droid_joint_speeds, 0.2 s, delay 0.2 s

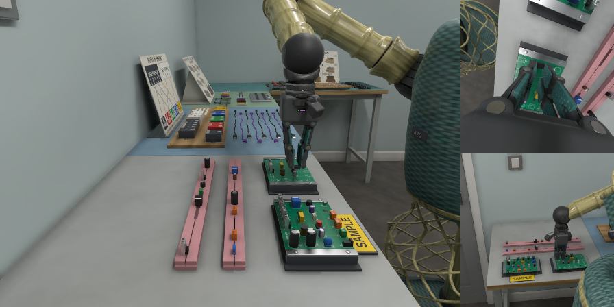R joints 123 20 67 120 113 67 3, 543 79 77, 1 0 -100, 100 -7 1, 14. Torso joints 450. Camera 730 772 327, -5 -95 -32, -100 5 -1

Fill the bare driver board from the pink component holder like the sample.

[-0.03, 0.00, -0.05, 0.06, -0.09, -0.06, 0.06, 1.00, 0.000]
